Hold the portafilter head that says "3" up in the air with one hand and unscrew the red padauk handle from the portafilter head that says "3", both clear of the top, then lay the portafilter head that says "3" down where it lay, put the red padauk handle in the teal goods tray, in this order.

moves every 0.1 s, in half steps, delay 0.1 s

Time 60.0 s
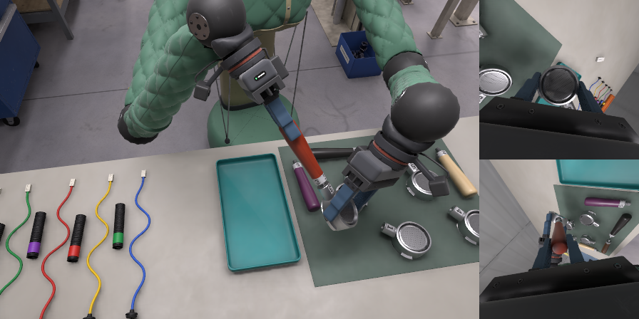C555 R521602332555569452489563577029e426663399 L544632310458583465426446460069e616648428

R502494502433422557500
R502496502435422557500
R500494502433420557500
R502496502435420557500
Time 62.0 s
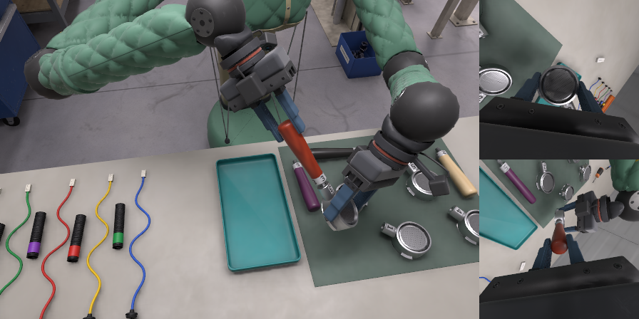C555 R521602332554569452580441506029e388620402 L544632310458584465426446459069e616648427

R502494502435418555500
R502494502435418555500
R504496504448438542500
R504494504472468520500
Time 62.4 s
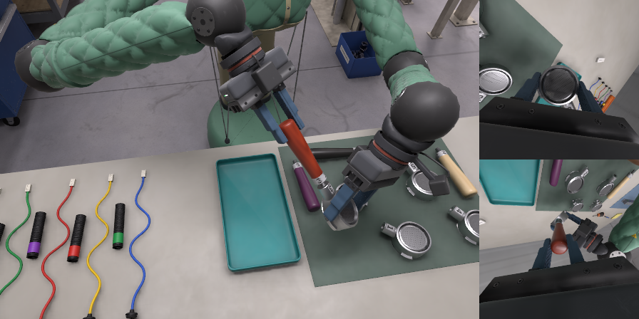C555 R521602332554569452572492569029e385615402 L544632310458584465426446459069e616648427

hold
hold
R502496504500498498500
hold
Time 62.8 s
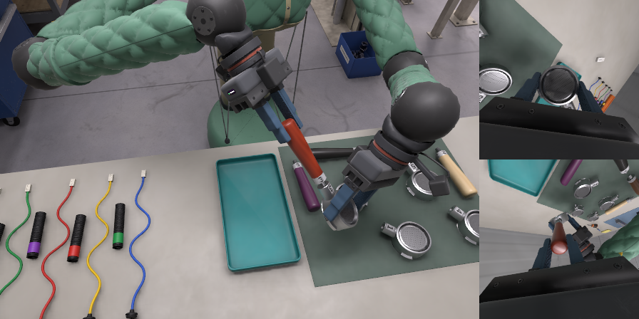C555 R521602332554569451561508579029e385614403 L544632310458584465426446459069e616648427

hold
R504496504500498500513
hold
hold
R502496502500500498500
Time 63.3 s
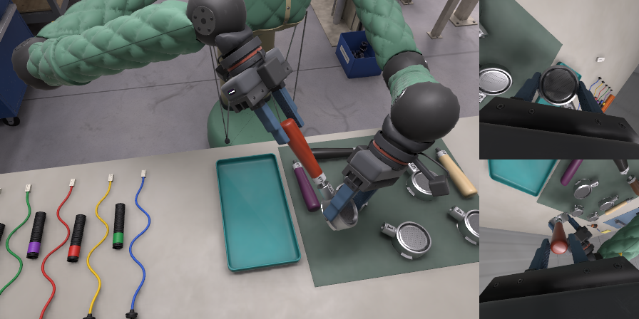C555 R521602332554569451561508579042e385614403 L544632310458584465426446459069e616648428

R500496502513518487500
R500496504537548465500
R502496504556570451500
R504496502563578443500
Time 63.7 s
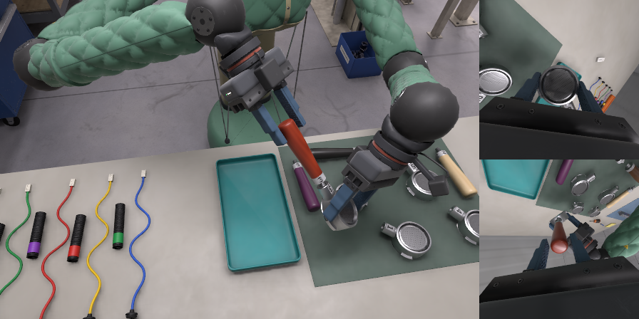C555 R521602332555568451572492569042e385616403 L544632310458584465426446460069e616648428

R504496502563580441500
R502498502563580443500
R500496502563580445500
R502494502563580443500
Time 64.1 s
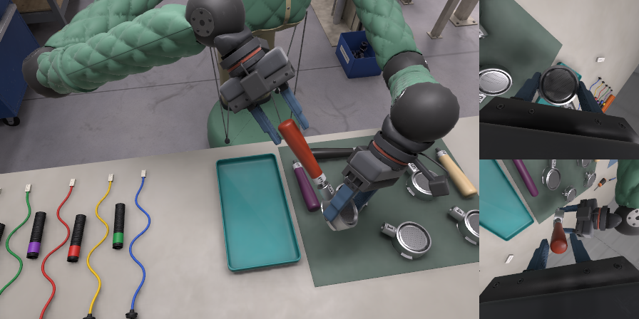C555 R521602332555568451580441507042e388621402 L544632310458584465426446459069e616648428

R502496504563580443500
R502498502561580445500
R502496502563582443500
R502496504561578443500
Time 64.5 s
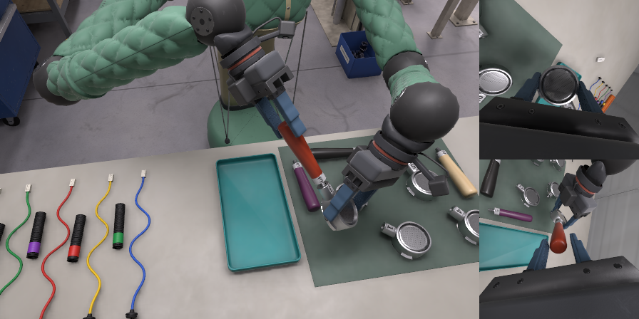C555 R521602332554568451535429439042e391627401 L544632310458584465426446459069e616648428

R502496504563580443500
R502498502563580445500
R502496502563580443500
R502496502563582443500e539550495
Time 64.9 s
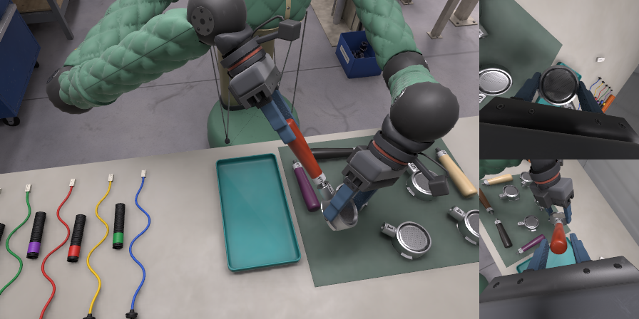C555 R521602332554569451468463413042e396634400 L544632310458584465426446459069e616648428

R502496504561580445500
R502498504561580445500
R502498502563582443500
R504496502563580443500
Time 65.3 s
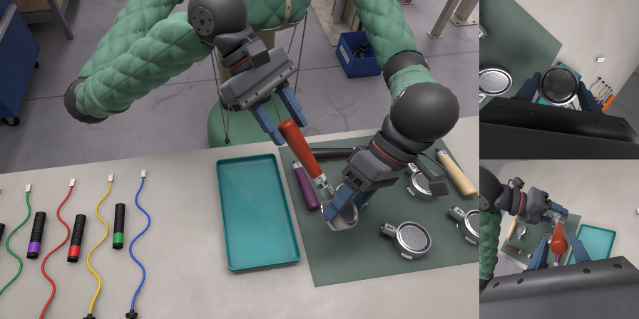C555 R521602332553569451424514437042e403642399 L544632310458584465426446459069e616648428

R502496502563580443500
R502496502563582443500e560556497
R502498504561580445500
R504496504563580443500
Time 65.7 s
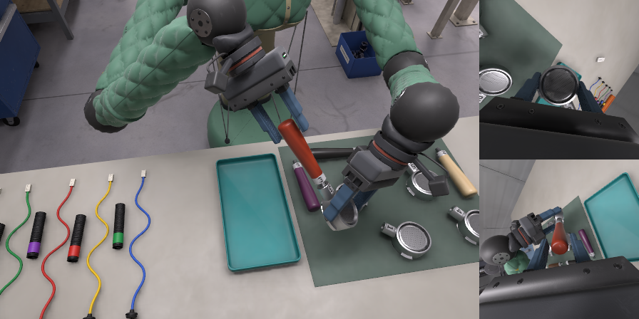C555 R521602332554569451422562502042e412652398 L544632310458584465426446459069e616648428

R502496502563580443500
R502496502561580445500
R502498502563580445500e584554505
R504496502563580443500
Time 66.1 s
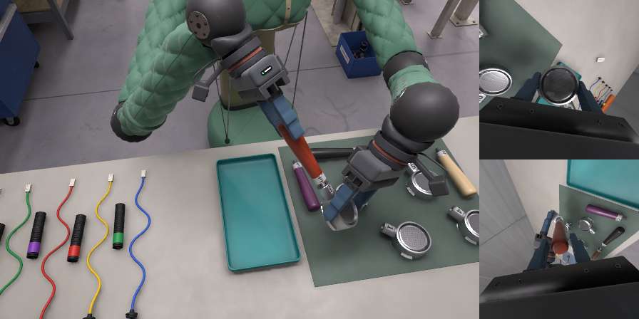C555 R521602332554569452480566572042e426662399 L544632310458584465426446459069e616648427

R504496502548564456500
R502496504524532478500
R500494504506508495500
hold
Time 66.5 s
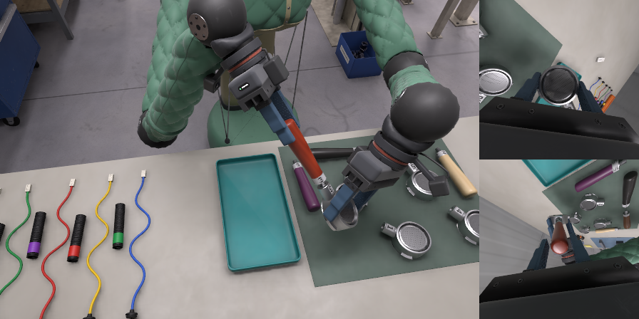C555 R521602332554569451532537587042e440670400 L544632310458584465426446460069e616648427

hold
R504496502500500502460
R502496502500500500460
R502496502500500500460
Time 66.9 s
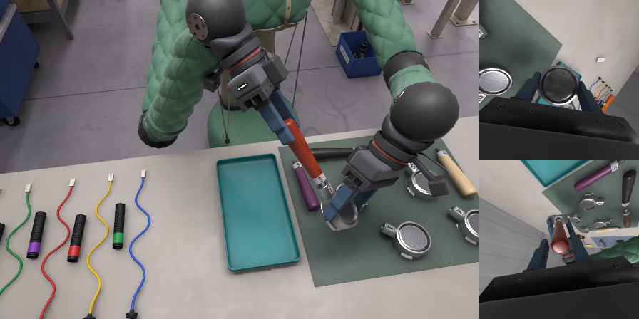C555 R521602332554569452532536588040e440670399 L544632310458584465426446459069e616648427

hold
R502496504485484513500
R502496504461452533500
R500496504444430549500
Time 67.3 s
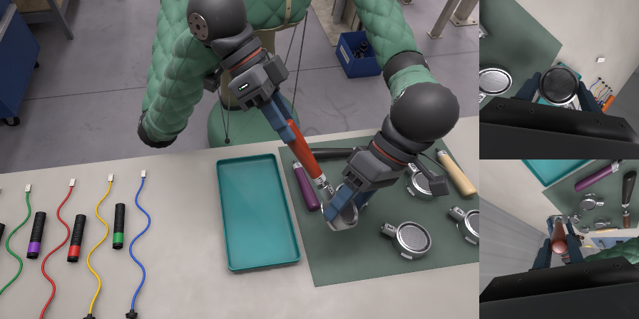C555 R521602332554569452527540587029e438669399 L544632310458584465426446459069e616648427

R500496502437422555500e424458498
R500496502435420557500
R502494502435420557500
R502494502433420557500
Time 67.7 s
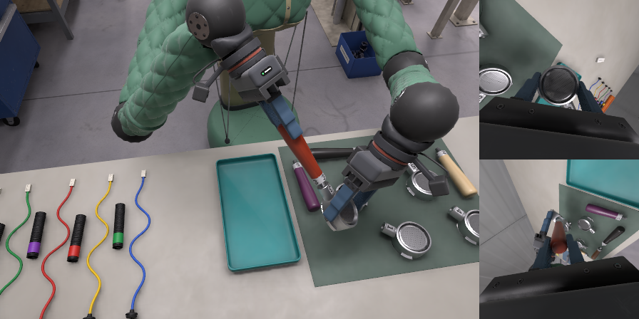C555 R521602332555569452464571561029e423660399 L544632310458584465427446459069e616648427

R502494502433420557500
R502494502433422555500
R502494502435422553500e457466504
R502494502433418555500
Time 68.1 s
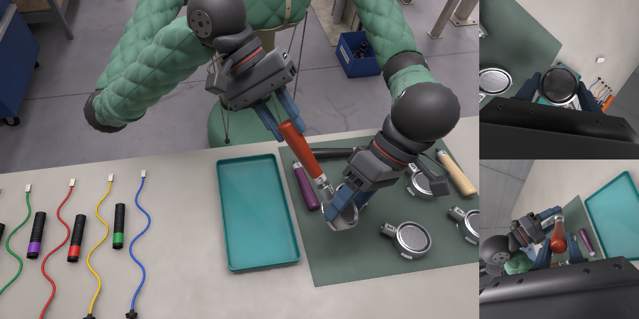C555 R521602332554569452419559494029e409649398 L544632310458584465427446459069e616648427

R502494502435420555500
R502494504435420553500
R502496504435418555500
R502496504435418555500
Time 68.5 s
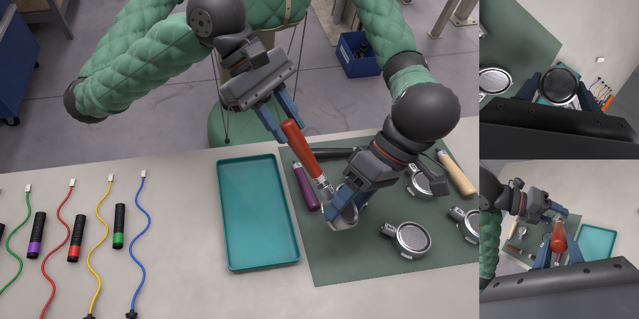C555 R521602332554569452428508431029e401640399 L544632310458584465427446459069e616648427

R504494504435420555500
R504494504435420555500
R502494504435418557500
R502496502437420557500
